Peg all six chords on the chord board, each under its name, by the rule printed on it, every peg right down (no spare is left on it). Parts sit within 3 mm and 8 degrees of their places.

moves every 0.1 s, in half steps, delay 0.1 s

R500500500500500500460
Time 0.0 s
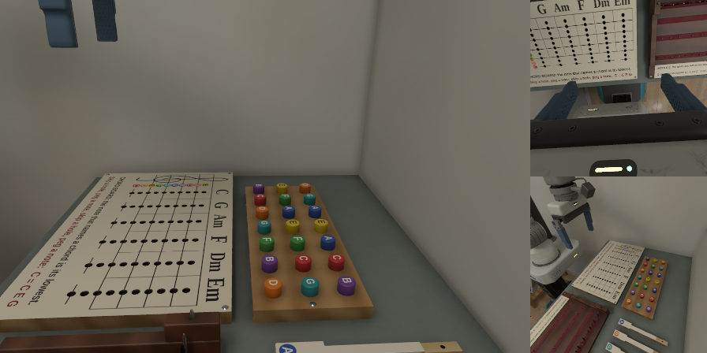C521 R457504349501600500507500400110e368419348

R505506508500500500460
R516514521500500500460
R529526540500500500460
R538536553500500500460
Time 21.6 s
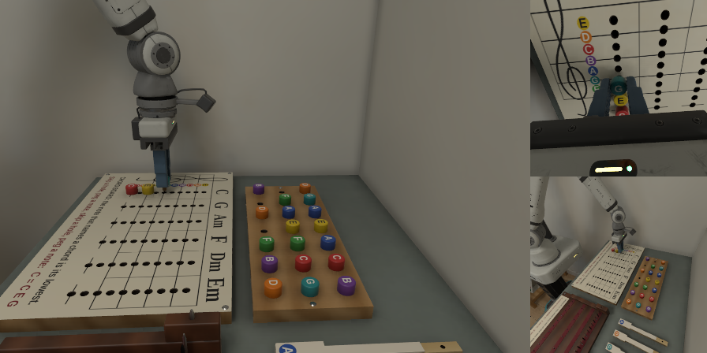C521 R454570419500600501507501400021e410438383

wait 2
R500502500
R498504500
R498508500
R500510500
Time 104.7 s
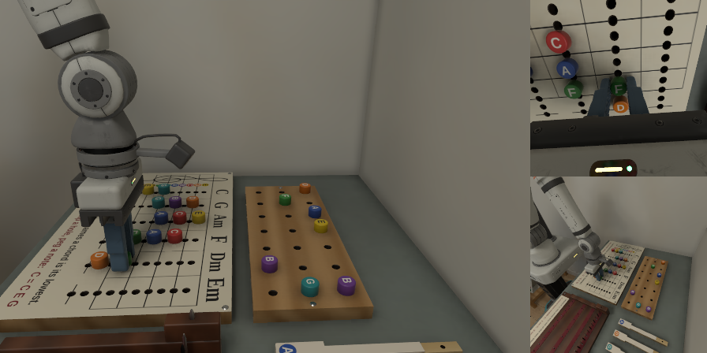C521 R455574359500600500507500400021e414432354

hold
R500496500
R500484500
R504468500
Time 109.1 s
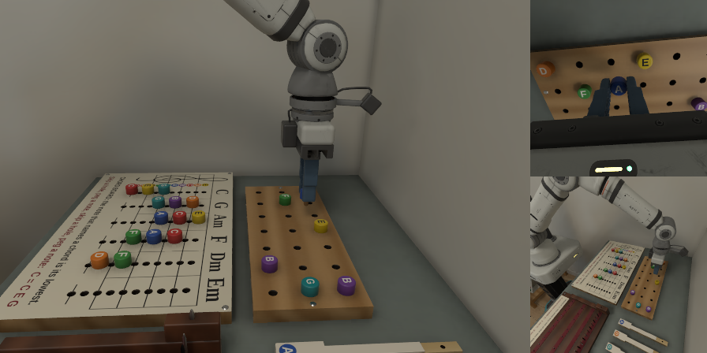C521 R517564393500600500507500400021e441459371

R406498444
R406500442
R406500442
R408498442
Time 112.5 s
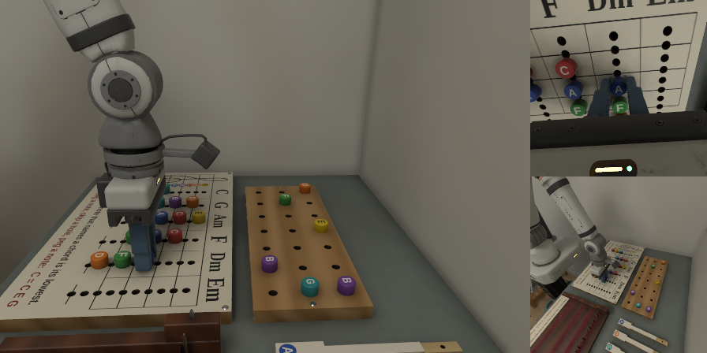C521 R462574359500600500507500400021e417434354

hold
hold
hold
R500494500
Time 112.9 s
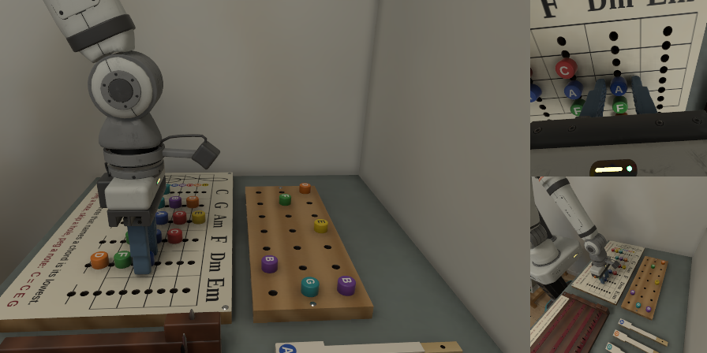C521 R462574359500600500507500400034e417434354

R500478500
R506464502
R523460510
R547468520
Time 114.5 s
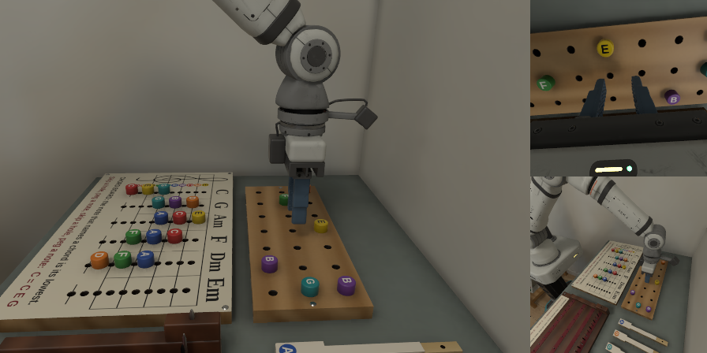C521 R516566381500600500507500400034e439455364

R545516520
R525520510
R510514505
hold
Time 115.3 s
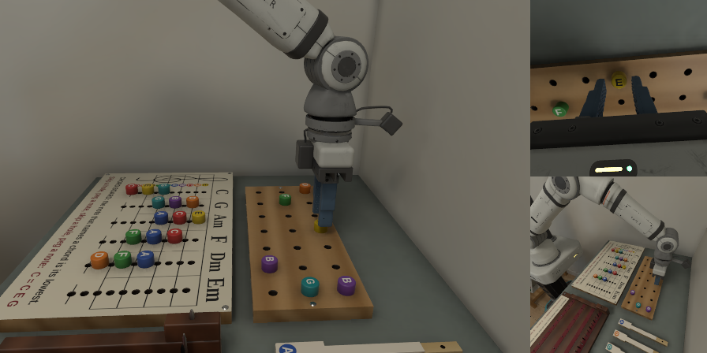C521 R524569385500600500507500400034e446464366

R498526498
R500516500
R500506500
hold
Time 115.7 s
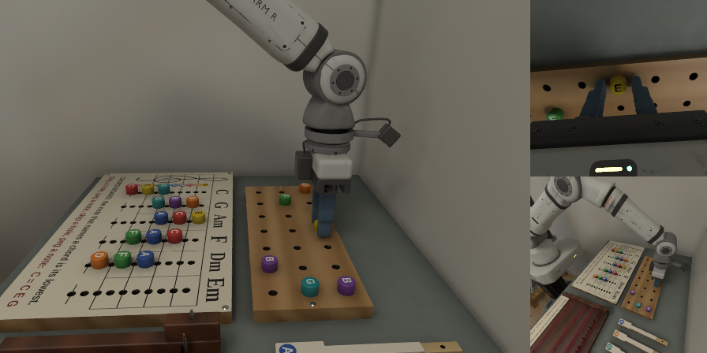C521 R524574384500600500507500400034e447466367

hold
R500498500500500500478
hold
hold
hold
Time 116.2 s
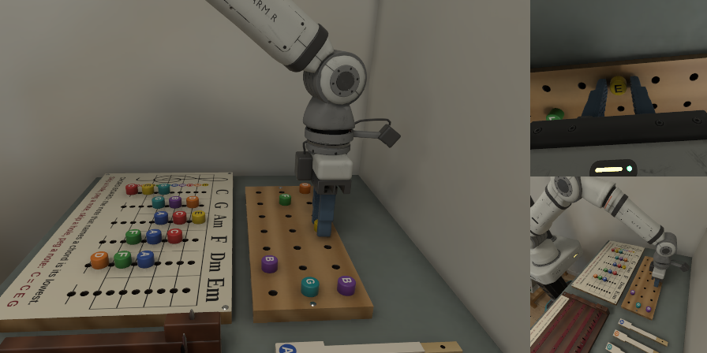C521 R524574384500600500507500400026e447466367

hold
hold
R500492500
R500478500
R492460495
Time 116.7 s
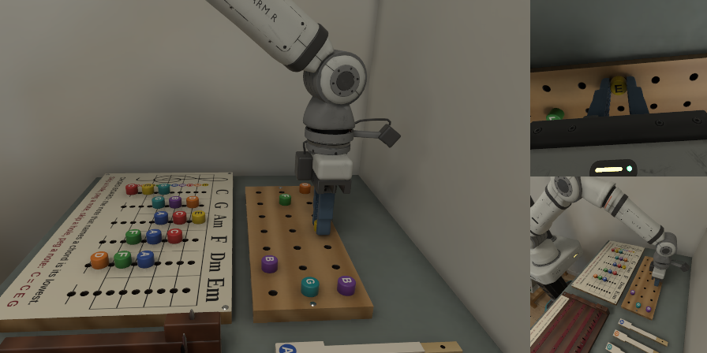C521 R524574384500600500507500400021e447466367

R481448490
R456454474
R425472458
R400490442
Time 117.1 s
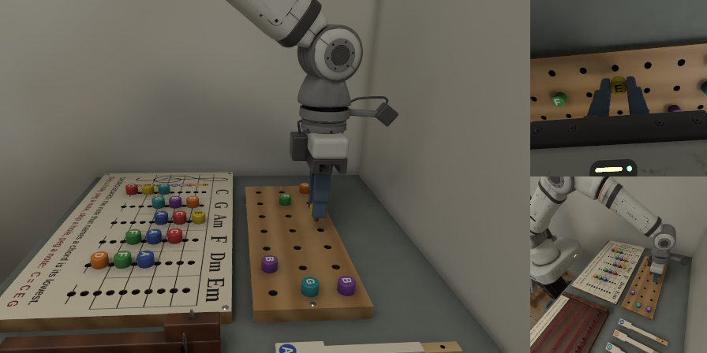C521 R520565382500600500507500400021e442458365

R391496437
R391498437
R393500439
R393500439
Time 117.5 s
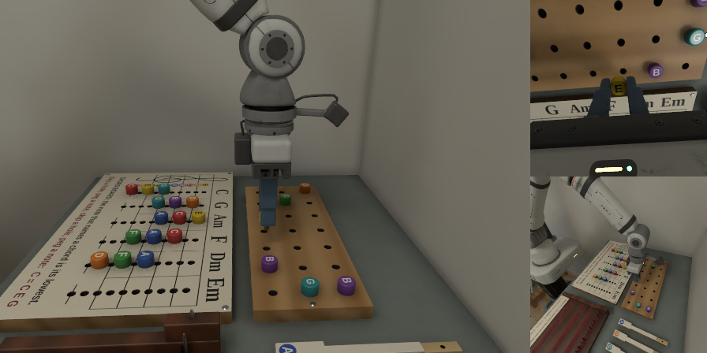C521 R500564371501600501507500400021e430444359

R391498439
R391498439
R393500439
R393500439
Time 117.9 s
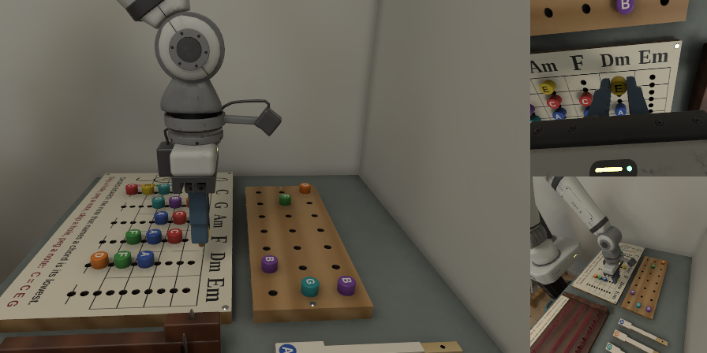C521 R478564358501600500507500400021e418435353

R393498437
R406506446
R431522460
R460532477
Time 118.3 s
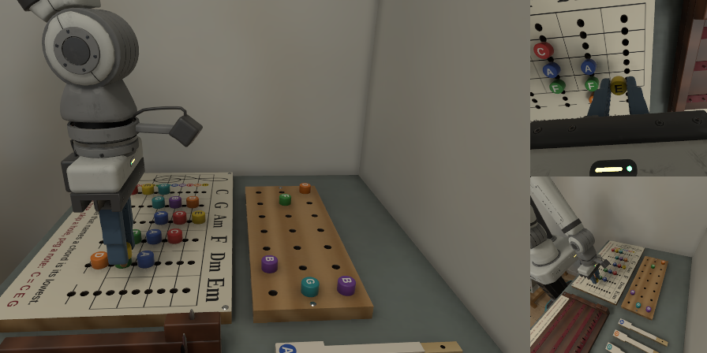C521 R457564347501600500507500400021e406428347

R483532491
R496522498
hold
hold
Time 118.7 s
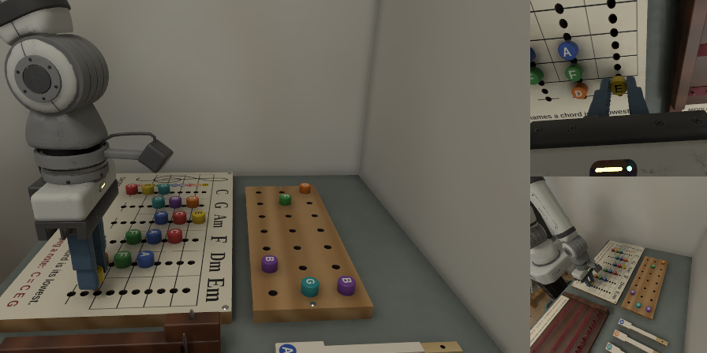C521 R452570344500600500507500400021e408429346

hold
hold
R500500500
R500504500
R500510500
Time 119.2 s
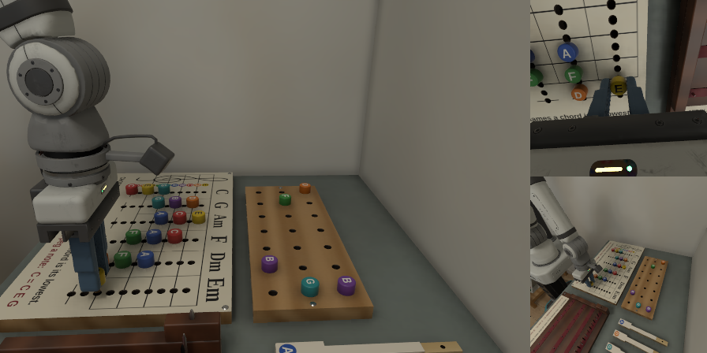C521 R452570344500600500507500400021e409429346

R500512500
R500512500
R500512500
R500512500
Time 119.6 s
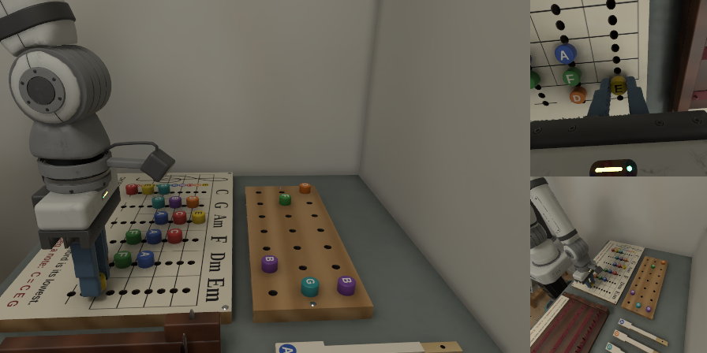C521 R452572344500600500507500400021e411431346

R500510500
R500506500
hold
hold
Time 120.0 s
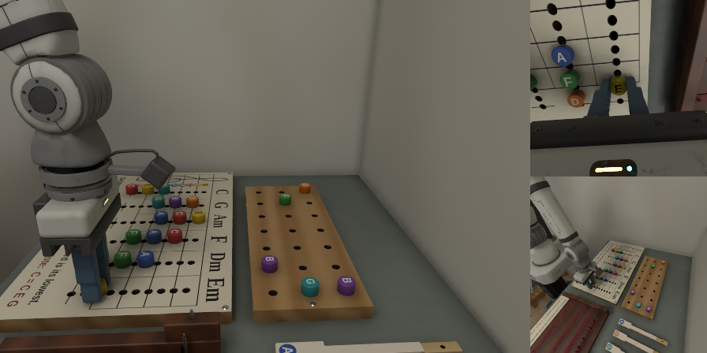C521 R452574344500600500507500400021e413431346

R500500500
hold
hold
hold
R500500500500500500513
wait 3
R500496500
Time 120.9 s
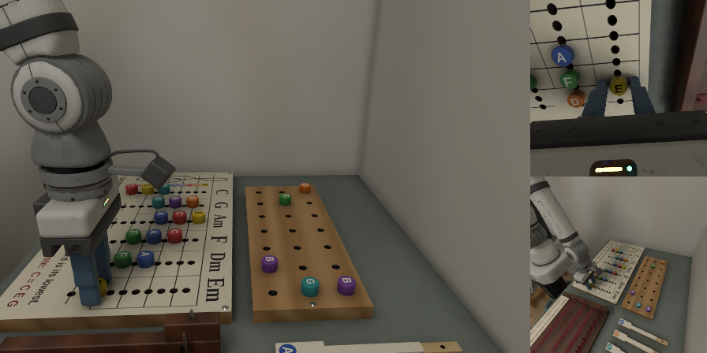C521 R452574344500600500507500400034e413432346

R500484500
R504468500
R522460500
R548464502
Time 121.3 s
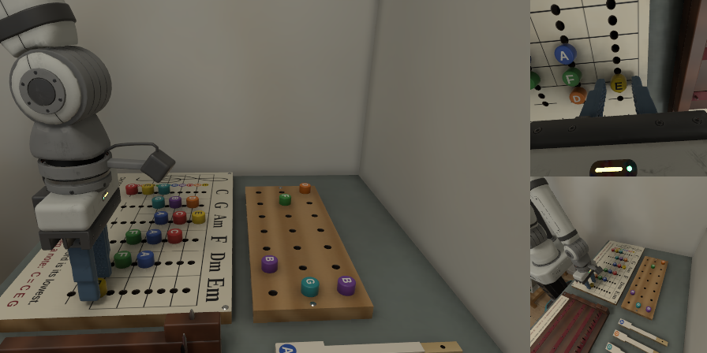C521 R452571344500600500507500400034e410430346

R580480504
R604492504
R618500505
R620500506
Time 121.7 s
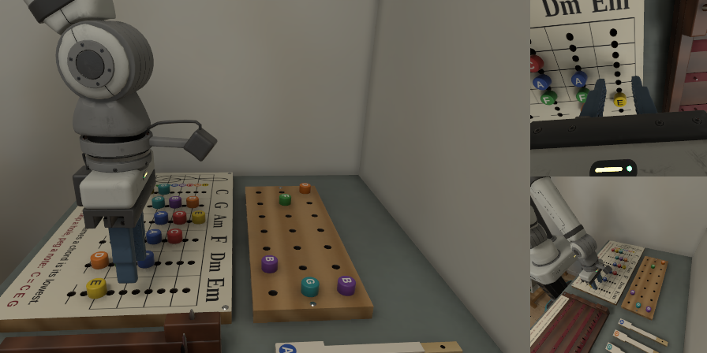C521 R466566344500600500507500400034e413432346

R618500505
R618500503
R618502503
R616502505
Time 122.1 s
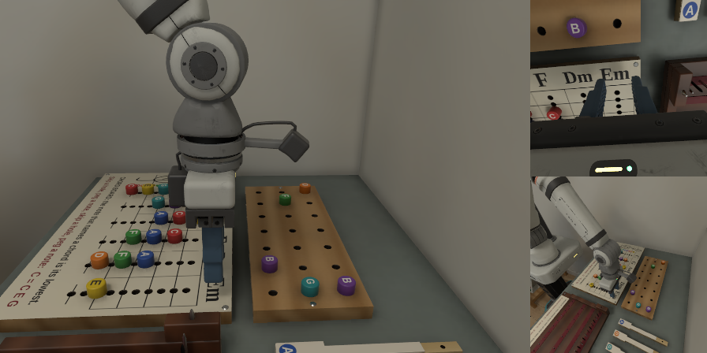C521 R490566345500600500507500400034e426440346

R604500504
R588502503
R560512503
R536520503
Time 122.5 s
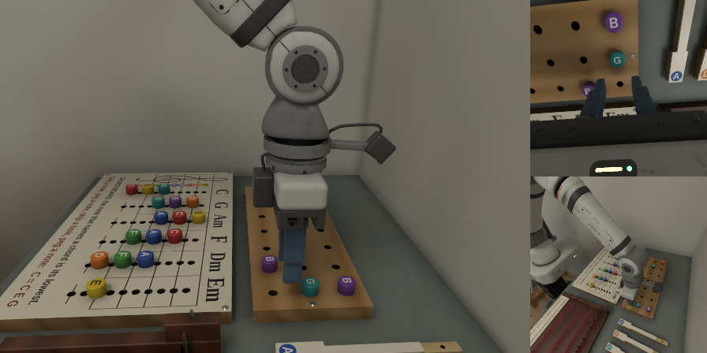C521 R511566346500600500507500400034e438451347

R514516501
hold
hold
hold
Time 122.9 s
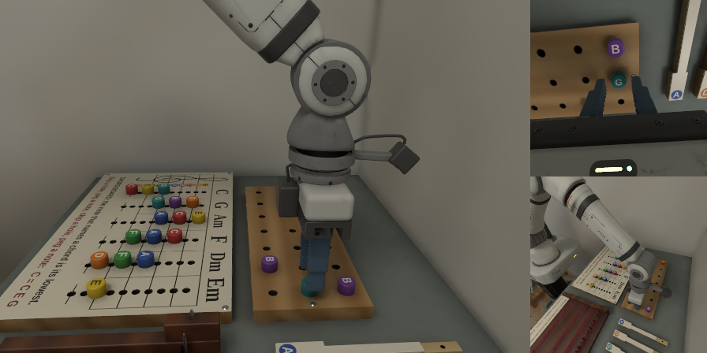C521 R516569346500600500507500400034e441455347

hold
R500514500
R500526500
R500528500
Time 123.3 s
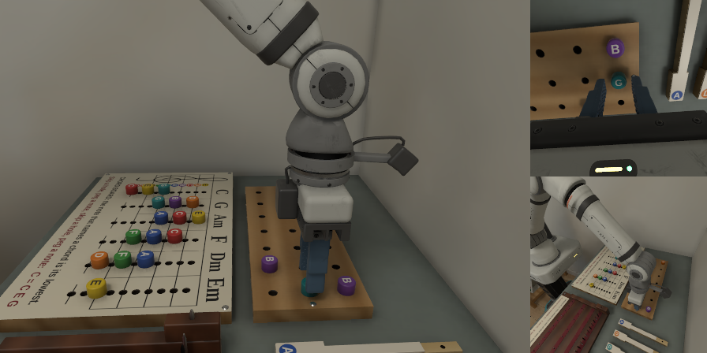C521 R516571346500600500507500400034e441455347

R500516498
hold
hold
hold
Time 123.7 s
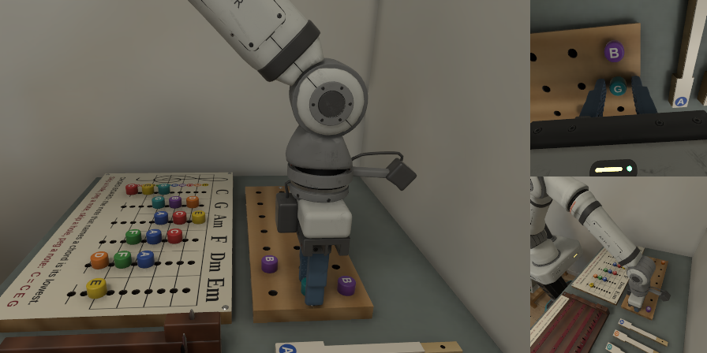C521 R516574346500600500507500400034e443457347

R498498502500500500478
hold
R500500500
hold
hold
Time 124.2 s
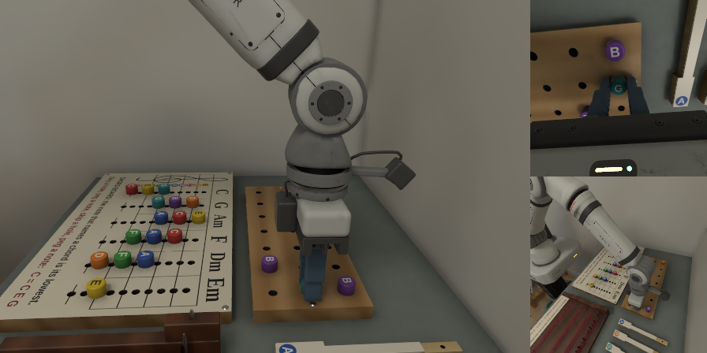C521 R516574346500600500507500400021e443457347

hold
R500492500
R500478500
R492462499
R480448500
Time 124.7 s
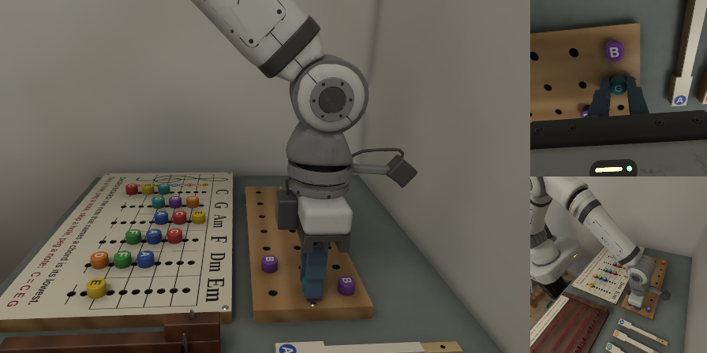C521 R516572346500600500507500400021e442456347

R452452498
R416470497
R388490495
R380498494
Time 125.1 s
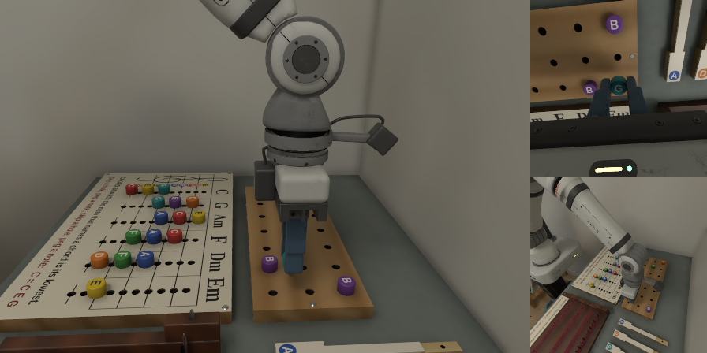C521 R507564346500600500507500400021e434447347

R380500496
R380500496
R378498496
R378498494
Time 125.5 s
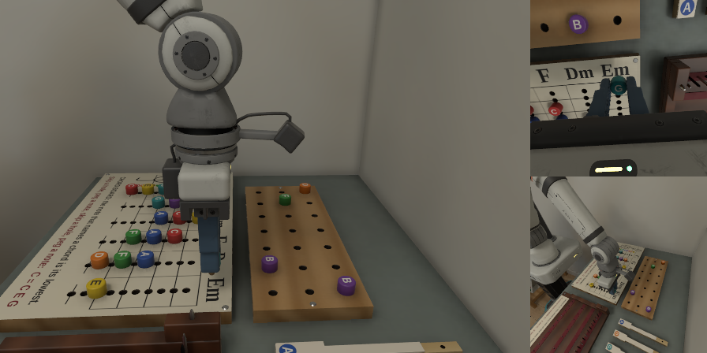C521 R483564345501600500507500400021e420436346

R394506496
R422522498
R454530498
R480530500
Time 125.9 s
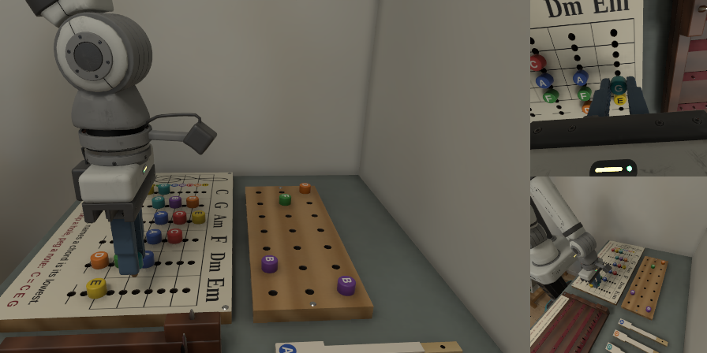C521 R462566344501600500507500400021e410430346

R494520500
hold
hold
R500500500
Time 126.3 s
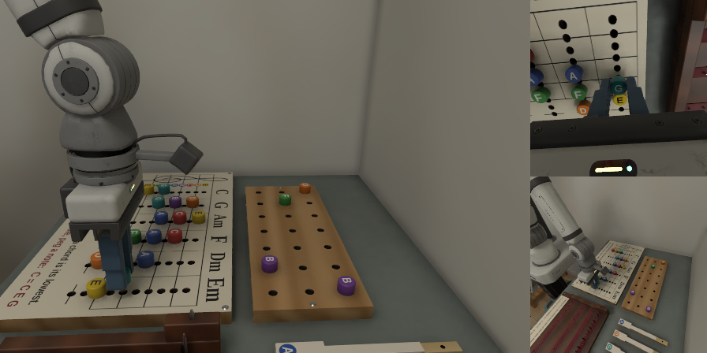C521 R460570344500600500507500400021e412431346

hold
hold
R500502500
R500504502
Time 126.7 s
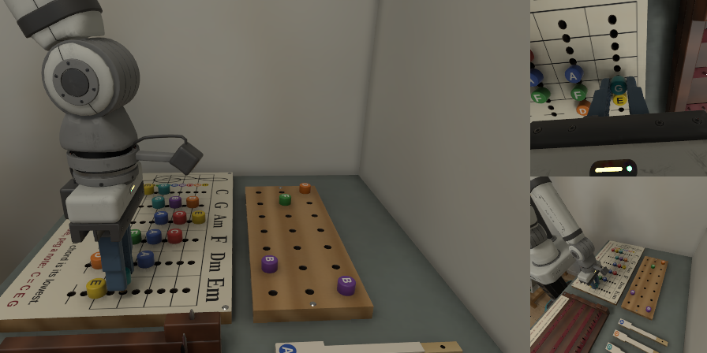C521 R460570344500600500507500400021e412431346

R500508502
R500510500
R500512500
R500512500
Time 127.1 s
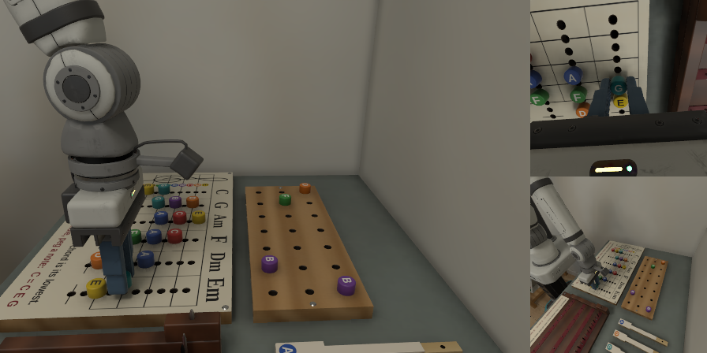C521 R460572344500600500507500400021e414432346

R500512500
R500512500
hold
hold
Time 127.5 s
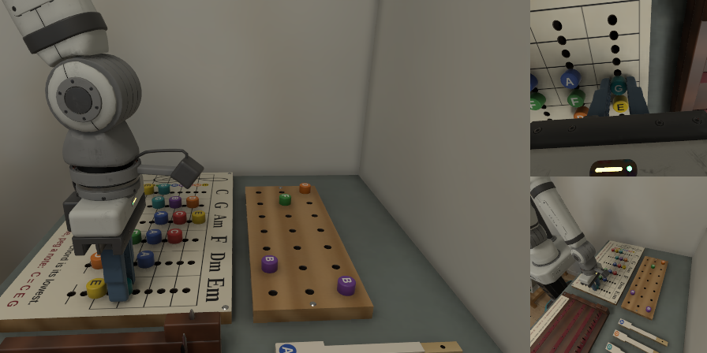C521 R460574344500600500507500400021e416433346

R500504500500500500513
hold
hold
hold
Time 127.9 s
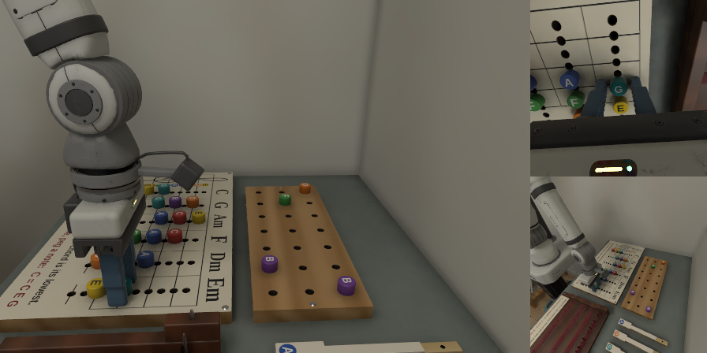C521 R460575344500600500507500400034e416434346

R500496500
R500482500
R504466500
R520458506
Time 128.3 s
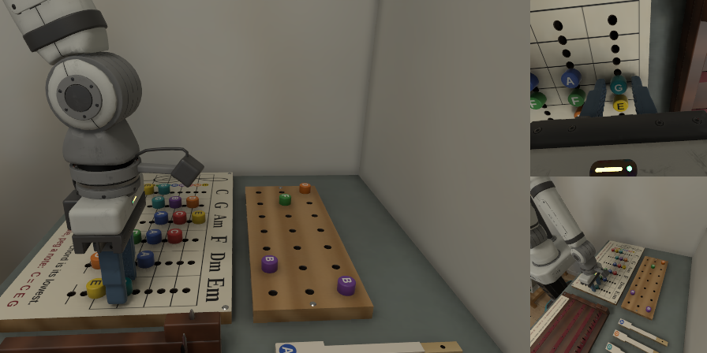C521 R460573344500600500507500400034e415433346

R541464513
R568478522
R586492527
R598500530
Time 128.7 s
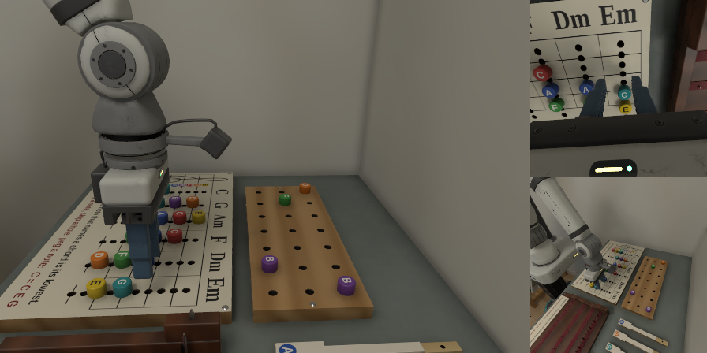C521 R469566347500600500507500400034e413432347

R600500530
R600500530
R598500530
R588502529
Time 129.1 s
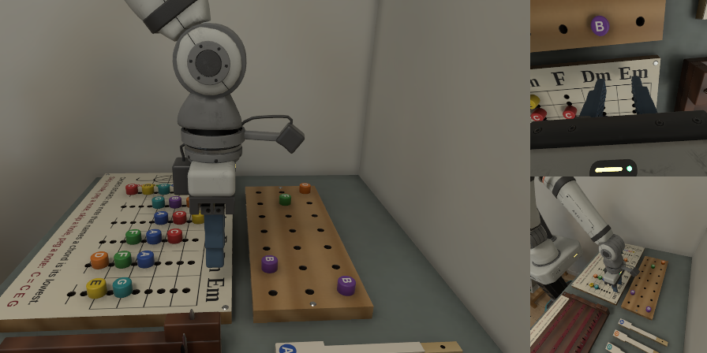C521 R489566353500600500507500400034e424439350

R574502524
R551512516
R531520509
R514518503
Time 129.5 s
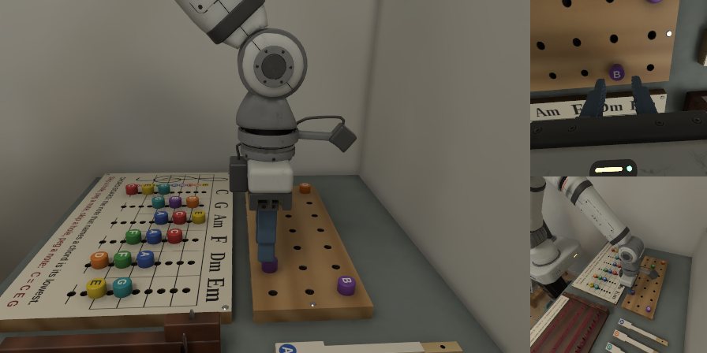C521 R502568357500600500507500400034e433446352

hold
hold
hold
hold
R500512500
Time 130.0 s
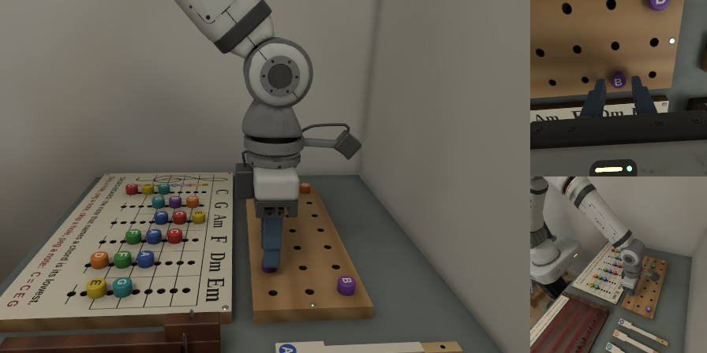C521 R504570358500600500507500400034e435448353

R500524500
R500526500
R500516500
hold
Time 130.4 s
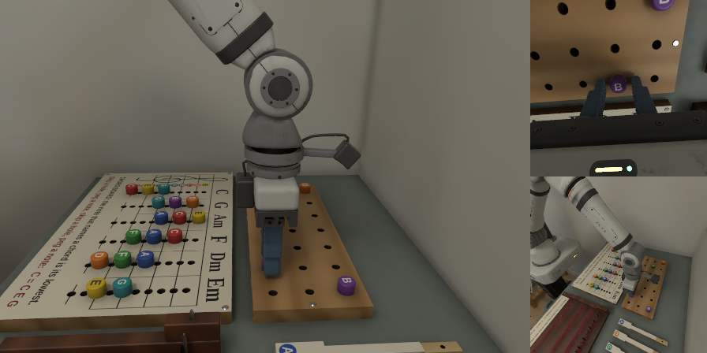C521 R504573358500600500507500400034e437450353

R500502500
R500500500500500500478
hold
hold
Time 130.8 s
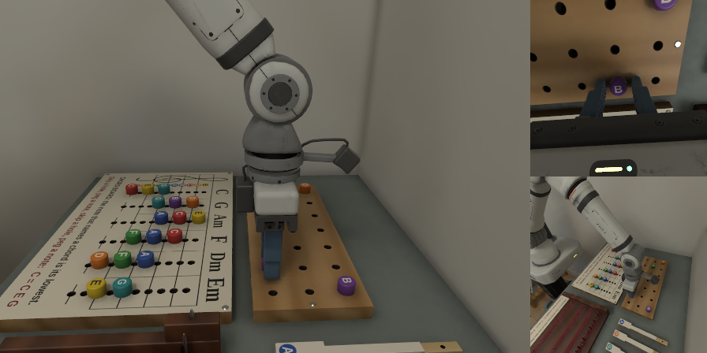C521 R504574358500600500507500400032e437451353

hold
hold
hold
R500496500
R500484500
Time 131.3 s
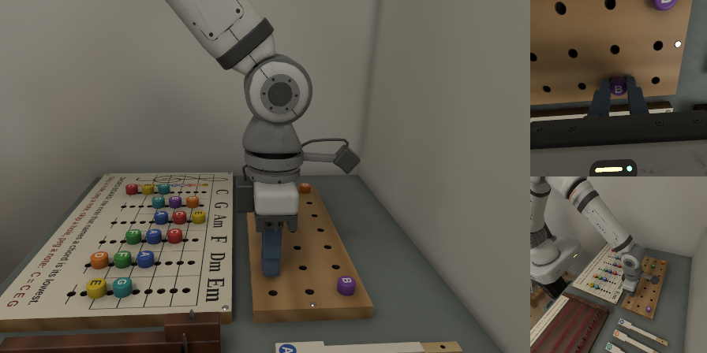C521 R504574358500600500507500400021e437451353

R498470500
R490456497
R475452492
R445462482
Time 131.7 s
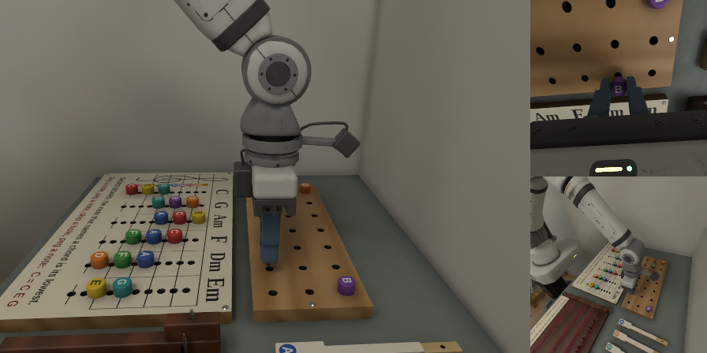C521 R503568357500600500507500400021e434448353

R418480471
R403494464
R401498462500500500500
R401500464
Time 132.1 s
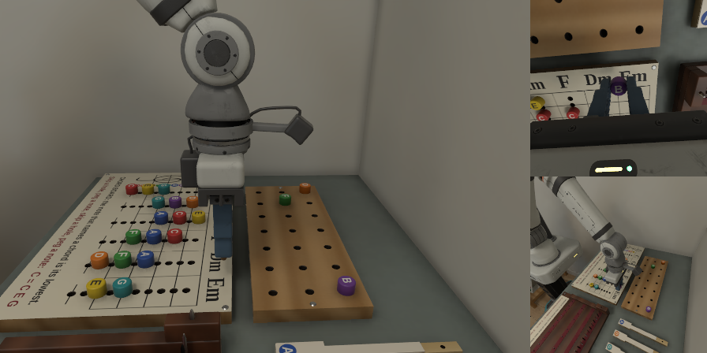C521 R487564352501600500507500400021e424439350

R402502466
R422512474
R447526482
R475532490
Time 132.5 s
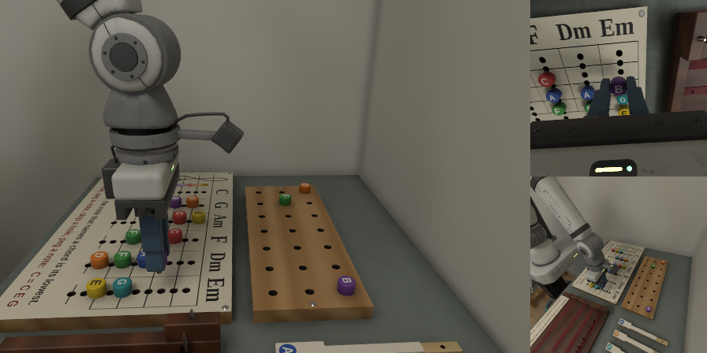C521 R469565346501600500507500400021e414432347

R490526495
R498514500
hold
hold
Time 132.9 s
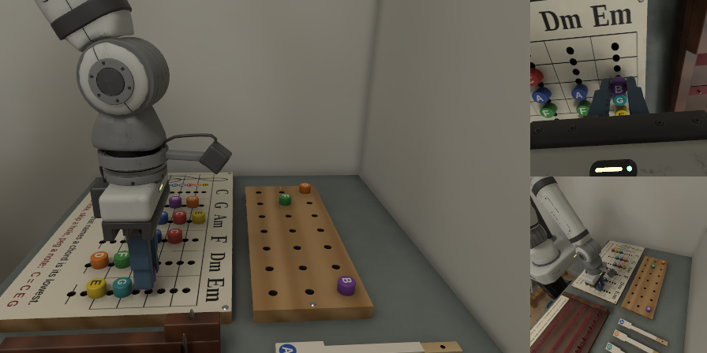C521 R467570345500600500507500400021e416434346

hold
R500502500
R500504500
R500508500
R500510500
R500512500
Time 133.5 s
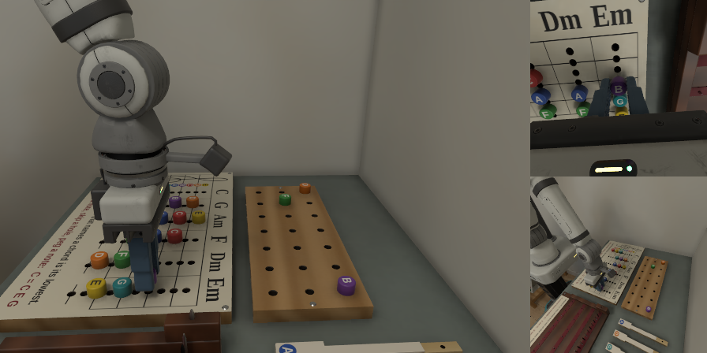C521 R467571345500600500507500400021e417434346

R500512500
R500512500
R500512500
R500510500
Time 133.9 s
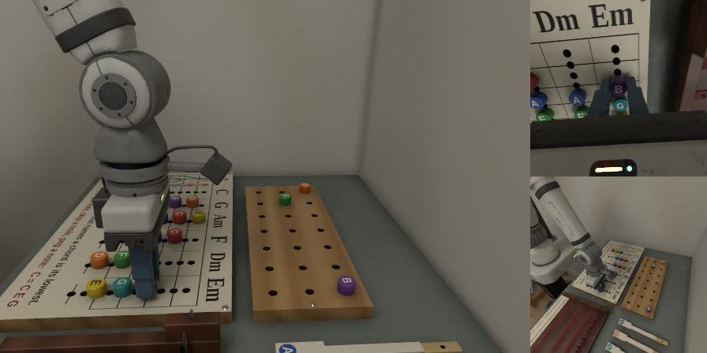C521 R467573345500600500507500400021e419435346

hold
hold
R500500500
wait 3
R500500500500500500513
hold
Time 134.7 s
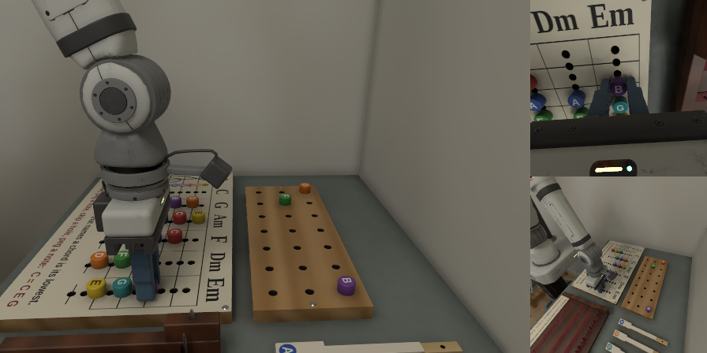C521 R467574345500600500507500400021e420436346

hold
hold
hold
hold
